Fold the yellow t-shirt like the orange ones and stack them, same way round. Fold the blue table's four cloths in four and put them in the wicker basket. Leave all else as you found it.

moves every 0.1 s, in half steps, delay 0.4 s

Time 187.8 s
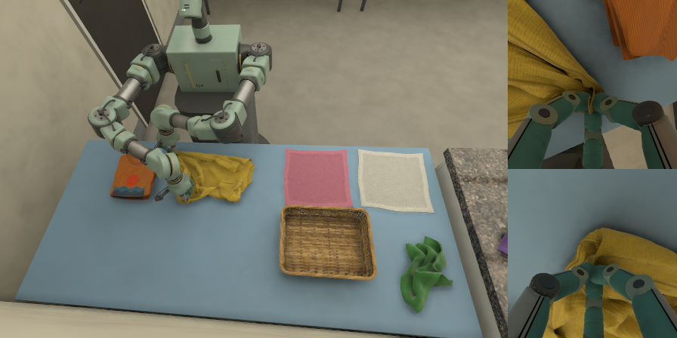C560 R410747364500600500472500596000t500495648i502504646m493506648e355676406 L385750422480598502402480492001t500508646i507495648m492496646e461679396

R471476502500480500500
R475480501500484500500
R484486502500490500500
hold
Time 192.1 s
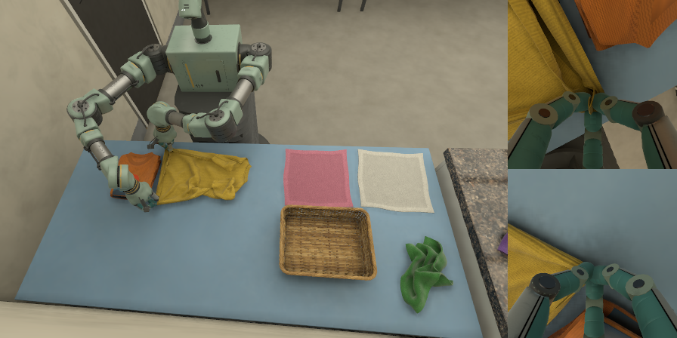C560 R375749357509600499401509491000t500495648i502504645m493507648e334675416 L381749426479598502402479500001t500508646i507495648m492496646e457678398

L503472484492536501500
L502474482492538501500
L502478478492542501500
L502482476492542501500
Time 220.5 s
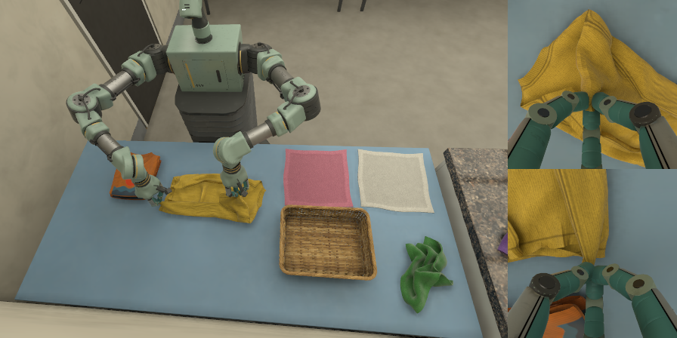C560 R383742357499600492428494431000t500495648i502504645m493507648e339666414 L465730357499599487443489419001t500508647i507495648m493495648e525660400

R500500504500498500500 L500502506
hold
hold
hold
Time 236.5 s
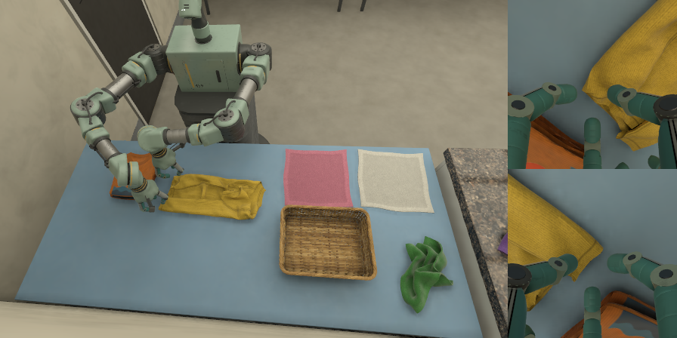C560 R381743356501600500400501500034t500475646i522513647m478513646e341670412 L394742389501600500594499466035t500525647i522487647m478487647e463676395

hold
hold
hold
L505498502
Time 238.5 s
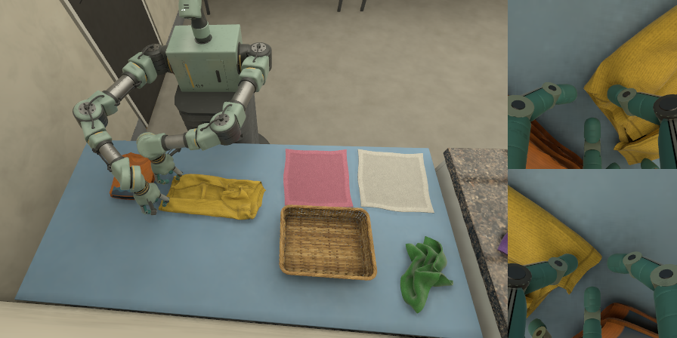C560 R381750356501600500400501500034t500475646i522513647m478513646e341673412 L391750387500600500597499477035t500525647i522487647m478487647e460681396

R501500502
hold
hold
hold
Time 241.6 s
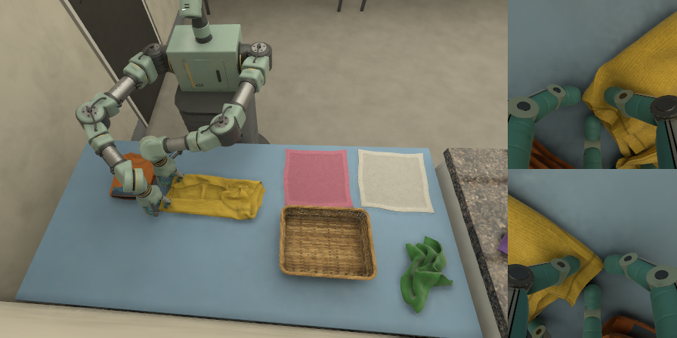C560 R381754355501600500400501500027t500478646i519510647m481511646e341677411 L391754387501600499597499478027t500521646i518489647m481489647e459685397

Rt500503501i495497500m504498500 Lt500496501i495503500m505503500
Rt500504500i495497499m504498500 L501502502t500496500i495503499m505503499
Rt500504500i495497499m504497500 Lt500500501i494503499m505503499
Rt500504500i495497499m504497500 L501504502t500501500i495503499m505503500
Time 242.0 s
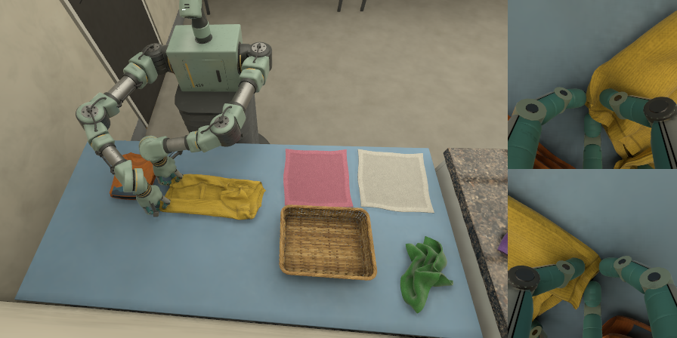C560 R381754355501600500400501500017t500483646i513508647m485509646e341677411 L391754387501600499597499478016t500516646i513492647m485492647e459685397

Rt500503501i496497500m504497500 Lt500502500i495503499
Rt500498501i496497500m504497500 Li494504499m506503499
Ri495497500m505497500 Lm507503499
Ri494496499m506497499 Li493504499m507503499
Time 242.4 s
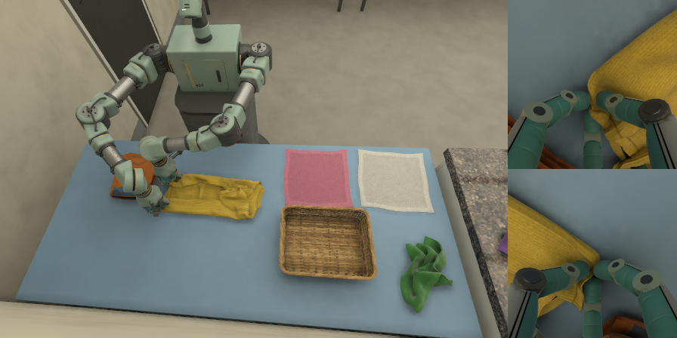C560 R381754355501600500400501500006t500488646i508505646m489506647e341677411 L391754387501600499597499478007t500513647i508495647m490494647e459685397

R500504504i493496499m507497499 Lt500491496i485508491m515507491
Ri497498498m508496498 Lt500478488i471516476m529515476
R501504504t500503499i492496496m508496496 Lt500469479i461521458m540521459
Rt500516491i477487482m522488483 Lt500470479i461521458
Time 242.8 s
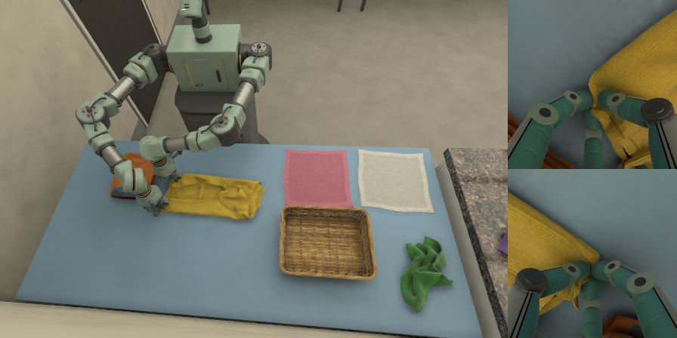C560 R381754355501600500400501500003t500488646i506504648m491504648e341676411 L390754387500600499597499477006t500515646i507497649m491496649e459685397

Rt500527483i465481467m534481467 L503502503i461521459
Rt500531478i461478458m538478459
L503504503
R501504504t500530479 Lt500471480
hold
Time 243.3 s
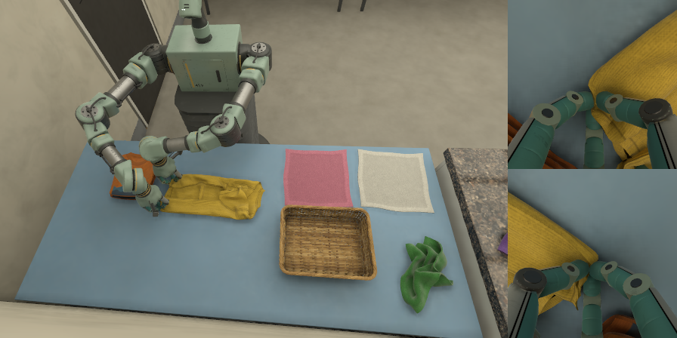C560 R381754355501600500400501500000t500488646i505502648m494503648e341676411 L391754387500600499597500477002t500512645i506498648m491498648e459685397

R501506504
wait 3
L503506501
hold
hold
L503504503
hold
hold
R500504504
hold
hold
R501490502 L501490502
R501474502500502500500 L499476503
R504454500 L500456504502498499500
R508438499 L500438504
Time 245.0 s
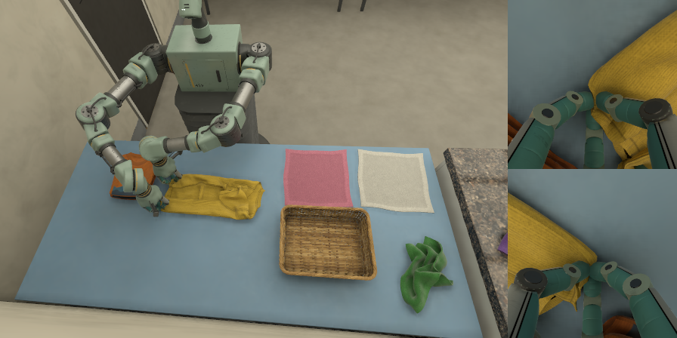C560 R381754355501600500400501500000t500489646i504502648m495503648e341676411 L391754387500600499597500477002t500512645i506498648m491498648e460685397

R515426499498502501500 L504426505500496500500
R521418499501502502500 L512418504
R531416497501504502500 L524414502501496502500
R541414495 L537414501
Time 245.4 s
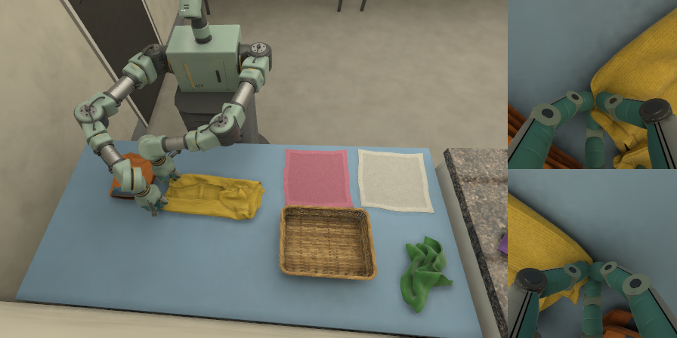C560 R381750355501600500400501501000t500489646i504502648m495503648e341675412 L390751387501600500598499478002t500512645i506498648m491498648e459683397

R551418494 L547416500501496502500
R559422493500502500500 L553422499500496500500
R561430492 L559430499500496500500
R564438493500504500500 L563438498502496499500
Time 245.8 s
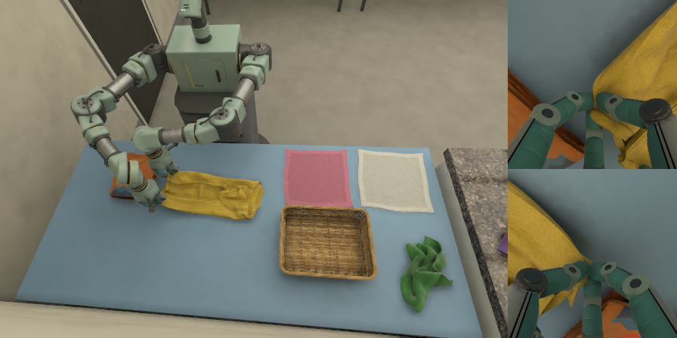C560 R384738354500600500400500503000t500489646i504502648m495503648e343668411 L392738387500600500598500480002t500512645i506498648m491498648e461675396

R564446495 L563444498502496499500
R564454495 L562452496
R559462497498502501500 L557462498
R550470496 L551470498500498500500
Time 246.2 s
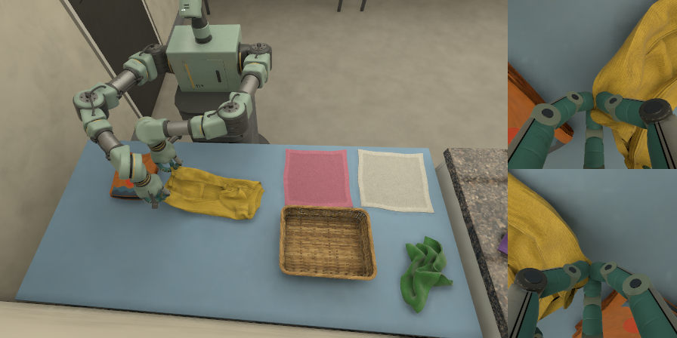C560 R393726353500600500400500504000t500489646i504502648m495503648e350660410 L400726387500600500598500482002t500512645i506498648m491498648e469667395

R534480500 L534480500
hold
hold
L501498502
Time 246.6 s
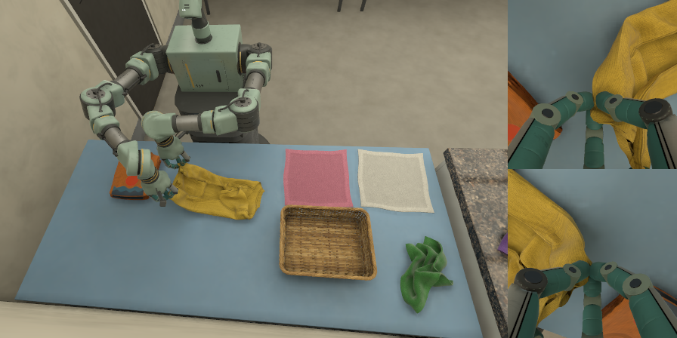C560 R401720352500600500400500505000t500489646i504502648m495503648e358656408 L408720386500600501599500483002t500512645i506498648m491498648e478662394

hold
hold
hold
B500501500
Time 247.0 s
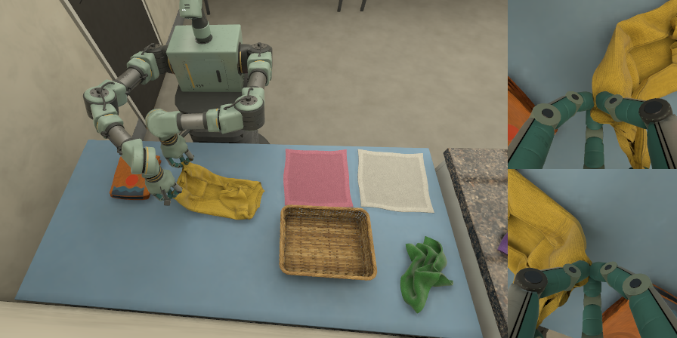C560 R405718351500600500400500506000t500489646i504502648m495503648e362655407 L413718385500600501599500484002t500512645i506498648m491498648e482660394

B500508500
B500521500
B500537500
B500551500
B500560500
R507496502501500502500 B500564500
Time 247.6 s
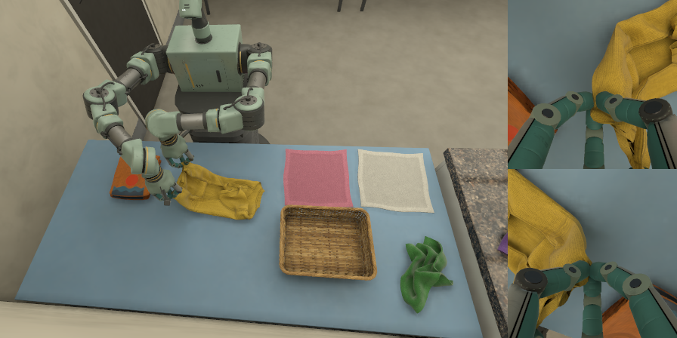C560 R406718351500600500400500505000t500489646i504502648m495503648e363655407 L413718385500600501599500484002t500512645i506498648m491498648e483660394

B500563500
B500557500
B500547500
B500533501
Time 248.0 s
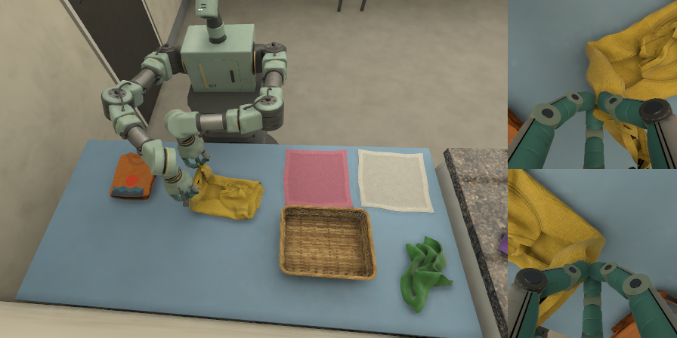C560 R424718350500600500400500506000t500489646i504502648m495503648e381655405 L432718384500600501599500484002t500512645i506498648m491498648e502660392

B500518501
hold
hold
hold
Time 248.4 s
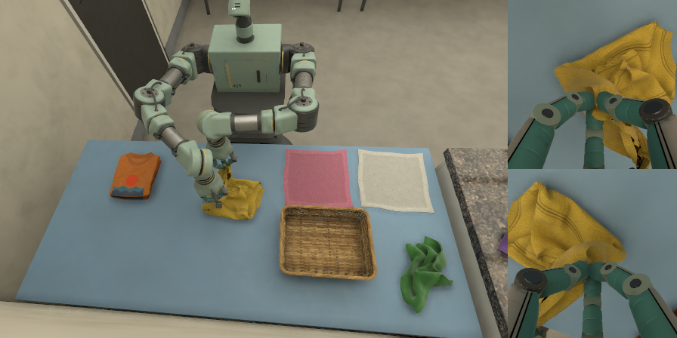C560 R448718347499600500400499506000t500489646i504502648m495503648e404655403 L455718381500600501599501484002t500512645i506498648m491498648e524660390

hold
hold
hold
hold
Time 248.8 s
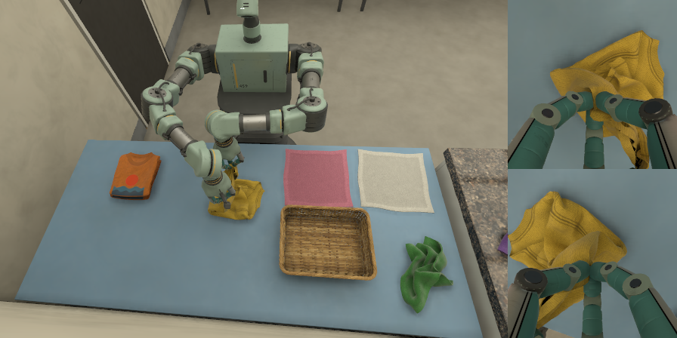C560 R452718347500600500400500505000t500489646i504502648m495503648e408655403 L459718381500600501599500484002t500512645i506498648m491498648e528660390

hold
hold
hold
hold
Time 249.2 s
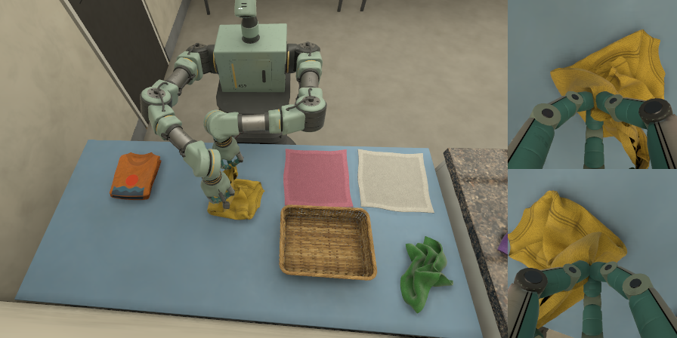C560 R452718347500600500400500505000t500489646i504502648m495503648e408655403 L459718381500600501599500484002t500512645i506498648m491498648e529660390

hold
R513502501 L513502500501500502500
R523510500501502502500 L526508496500500504500
R540518498 L541518495500500506500
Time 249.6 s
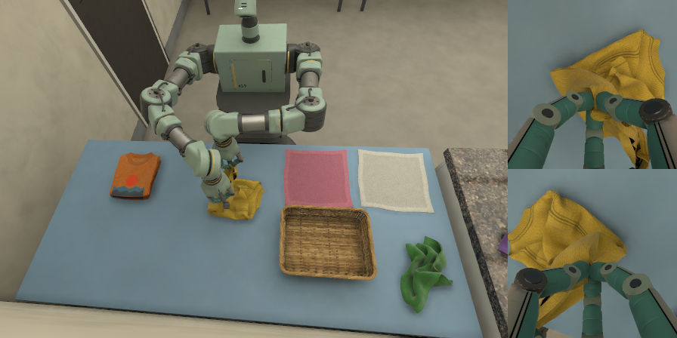C560 R452718347500600500400500505000t500489646i504502648m495503648e409655403 L459718381500600501599500484002t500512645i506498648m491498648e529660390

R550526496500502504500 L553524493499500509500
R556532496500502504500 L559532491500502511500
R558538495500504504500 L562538489500502513500
R559546493500504504500 L563546491501502515500
R559552493500504504500 L563552491501502515500
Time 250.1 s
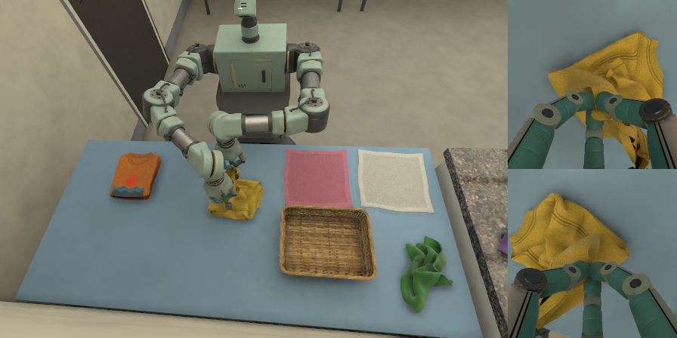C560 R454719346499600500400499506000t500489646i504502648m495503648e411656402 L462719380499600501599502484002t500512645i506498648m491498648e532662389

R557558492498504505500 L561558492501502515500
R553564493498504505500 L557562492500502513500
R545566494500504504500 L547566495500502513500
R537566497500504504500 L539566496500502513500
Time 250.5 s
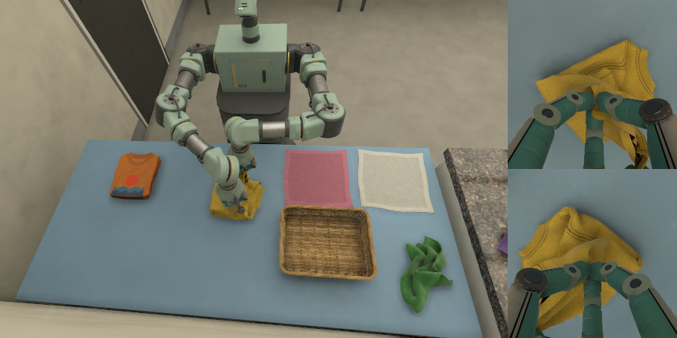C560 R463725345497600501400497508000t500489646i504502648m495503648e420660399 L471725378492600501598508483002t500512645i506498648m491498648e545668388

R529562498500504504500 L531564497500502513500
R521558499 L523560498500502511500
R515552501499502503500 L517554500499502509500
R509544501499502503500 L511544500498500507500
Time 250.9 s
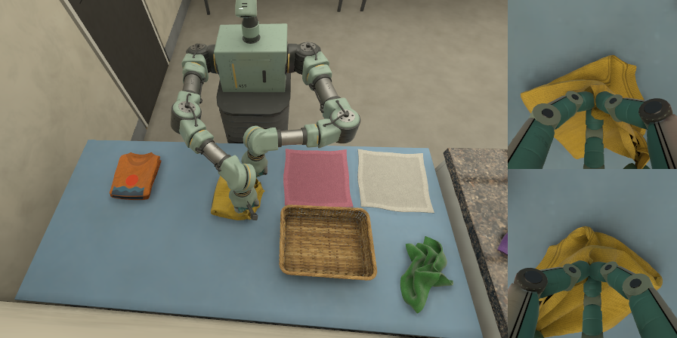C560 R472735343494600500401494510000t500489646i504502648m495503648e430667398 L480735377484599502597516482002t500512645i506498648m491498648e558677389

R505528502 L507528502500500504500
L503514501
hold
hold
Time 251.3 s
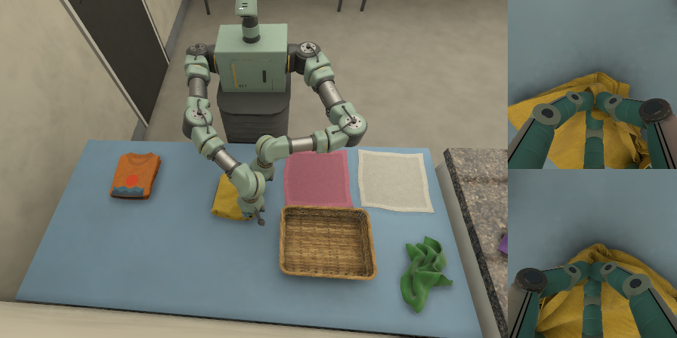C560 R476745342492600501401492512000t500489645i504502648m495503648e437674397 L484745376478598502596522481002t500512645i506498648m491498648e565686391

hold
hold
hold
R496498506 L497496503
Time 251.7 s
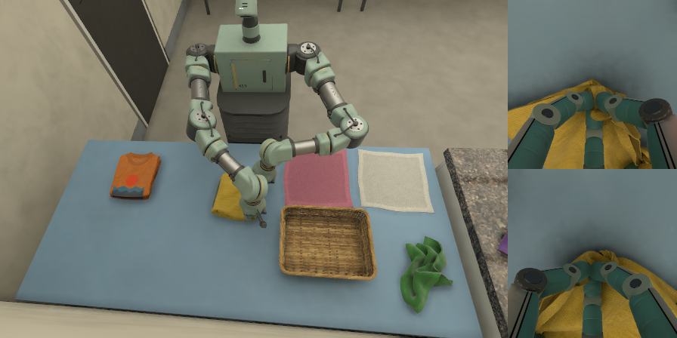C560 R477749342491600500401491512000t500489645i504502648m495503648e439677397 L485749376476597502595524481002t500512645i506498648m491498648e567690392

L495496504
hold
R495496504
hold
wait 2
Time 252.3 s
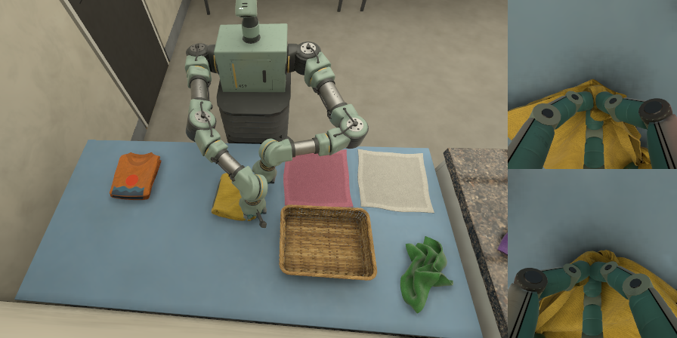C560 R477749342491600500401491512000t500489645i504502648m495503648e439677397 L485749376476597502595524481002t500512645i506498648m491498648e567690392

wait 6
R493496505501502497500 L494496500500498496500
R488494507500506496500 L487494500498496490500
R481492507500508494500 L478492500498496484500
R477492507499510492500 L475492501498494477500
R475496507498512490500 L473496502499494475500
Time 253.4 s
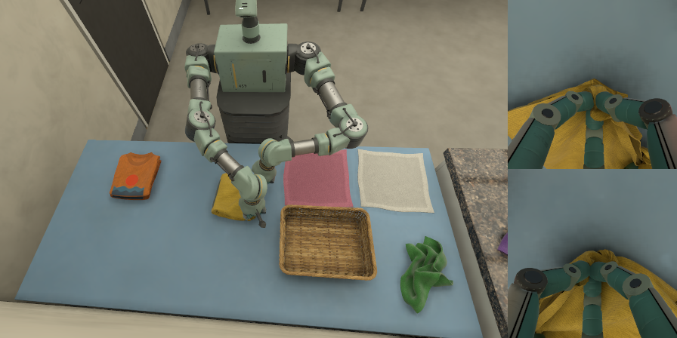C560 R477749342491600500401491512000t500489645i504502648m495503648e438677397 L485749376476597502595524481002t500512645i506498648m491498648e567690392

R475500507500512489500 L475500501498492473500
R479504508499512492500 L477504502499494475500
R483506506500508494500 L482506503499494479500
R489506504500506496500
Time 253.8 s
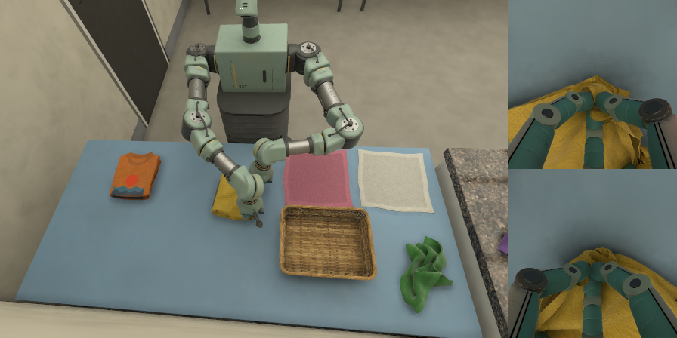C560 R475748343494600501401494516000t500489645i504502648m495503648e434676397 L483749376483599501597517483002t500512645i506498648m491498648e561687390

L494502502
hold
R500498504
hold
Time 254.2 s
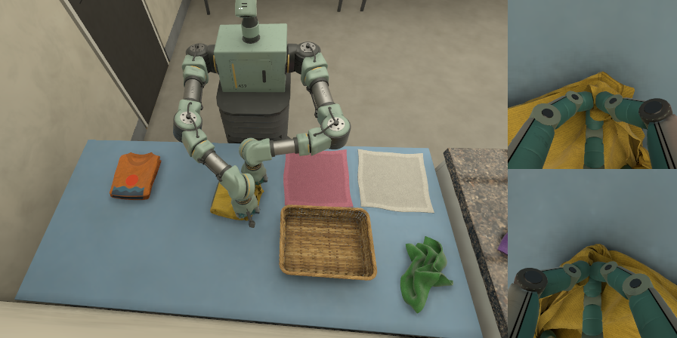C560 R471749343499600500402499522000t500489645i504502648m495503648e428676397 L479749376497600500599503486002t500512645i506498648m491498648e550683387

hold
Rt500526482i465481464m534480465 Lt500474483i465519465m536518466
Rt500511492i483491484m516490484 Lt500489493i483508484m519508484
Rt500492500i508506497m492504497 Lt500507500i507495497m495495497
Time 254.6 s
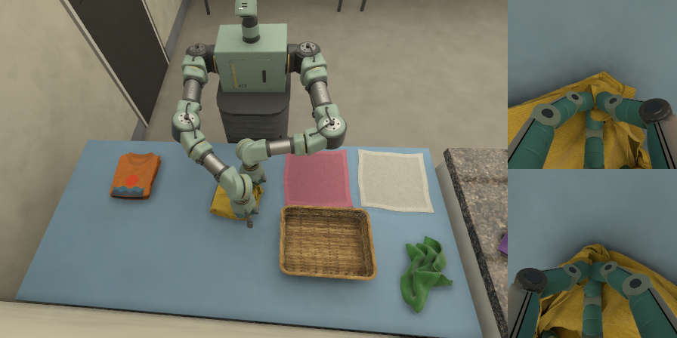C560 R471750343500600501403500523000t500489645i504502648m495503648e426677397 L479750375499600500599501487002t500512645i506498648m491498648e548682387

Rt500485501i518511499m483509499 Lt500514502i516489499m486490499
Rt500483503i521512501m481511501 Lt500517503i518489500m484489500
Ri515509502m486508502
Rt500497501i506504501m495503501 Lt500504501i506497501m495496501
Rt500501500 Lt500499500m499499501
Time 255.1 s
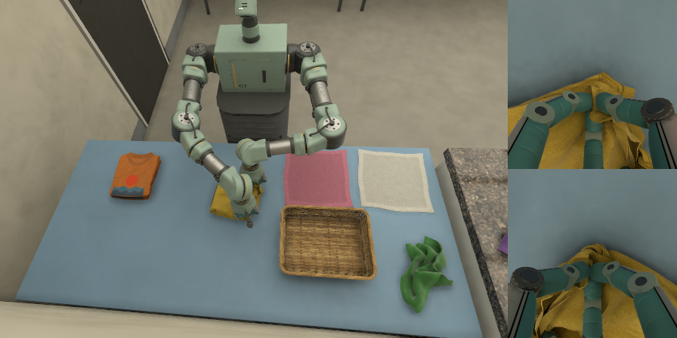C560 R471750343500600501403500523003t500486644i506503644m492504645e426677397 L479750375499600500599501487006t500513644i508496645m490496645e548682387

Ri499499500 Lt500495499i496502499m504502499
Rt500506498i494496498m506496498 Lt500490497i489506496m511507496
Rt500509497i489494496m511494496 Lt500488496i486508494m514508494
Rt500506498i493496497m508496497 Lt500493498i492505497m508505497
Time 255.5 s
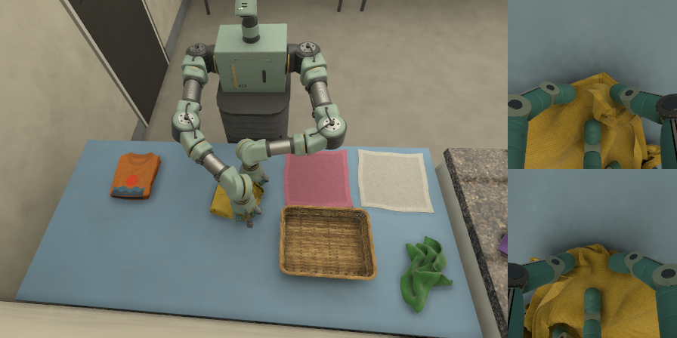C560 R471750343500600501403500523038t500473647i523513646m477513646e426677397 L479750375499600500599501487039t500528647i524486646m476486646e548682387

Ri497498499m503499499 Lt500498500i498501500m502501500
Rt500500501i501501501m499501501 Lt500501501i502499502m498499502
Rt500499501i502501502m497501502 Lt500502502i503498503m497498503
Ri503501502m497501502 Li503498502m497498502
